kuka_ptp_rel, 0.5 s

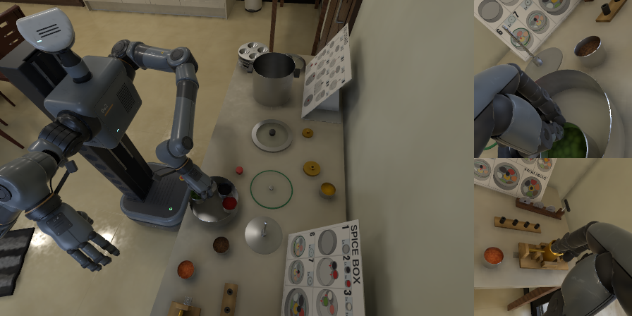R joints -33 75 70 134 78 -103 49, 354 -487 308, 0 1 -100, 83 -55 0, 96, tips 17 -13 122, 29 106 123, 6 107 125, -18 107 121. L joints 101 12 -86 74 -115 61 -106, 514 -239 83, 4 -4 -100, -94 34 -5, 0, tips 16 -43 122, 24 -53 125, 6 -52 123, -14 -43 56. Torso joints 561. Base. Camera 753 -559 898, -15 52 -84, 98 21 -5

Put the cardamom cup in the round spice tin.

R: PTP_REL {A1 0.00, A2 -0.05, A3 0.03, A4 0.01, A5 0.00, A6 -0.01, A7 -0.03}
L: PTP_REL {A1 -2.17, A2 -1.94, A3 -2.31, A4 -1.24, A5 -2.55, A6 -2.10, A7 1.99}
L: SET_thumb({thumb_x -1.4, thumb_y 8.7, thumb_z 6.6})
L: SET_index({index_x 0.9, index_y -4.1, index_z 1.9})
L: SET_middle({middle_x 0.0, middle_y -3.8, middle_z 2.6})
